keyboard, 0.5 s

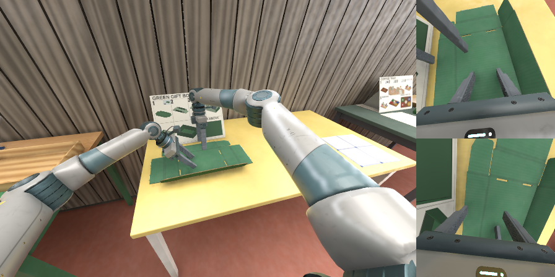R -35 471 622, 6 98 -20, 27 -21 -94, 99. L -79 501 512, 59 79 14, 23 0 -97, 60. Base. Head -17 35. Camera 520, 0 58 82, 100 0 0

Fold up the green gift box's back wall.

R> a2 f23 w8 i7 e1 j2 x1
